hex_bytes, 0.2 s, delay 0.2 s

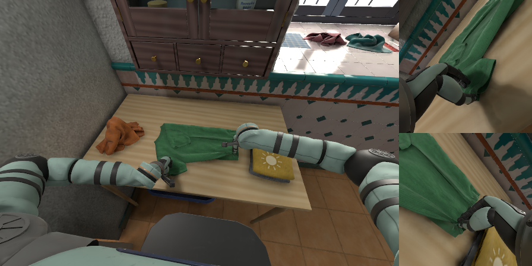R 159 585 354, -3 98 -20, 13 20 97, 0, tips 11 34 105, 18 40 105, 3 41 105. L -148 624 278, 1 100 2, -13 2 -99, 24, tips 12 -19 105, 18 -56 105, 4 -56 105. Base. Head 8 48. Camera 1428, -1 79 62, 100 1 0

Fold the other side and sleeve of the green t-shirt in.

800800800800800800FED8008008008008008008008008008027D87FF800800800DDB80C7DA8028008297F780081E7F7800800800800800
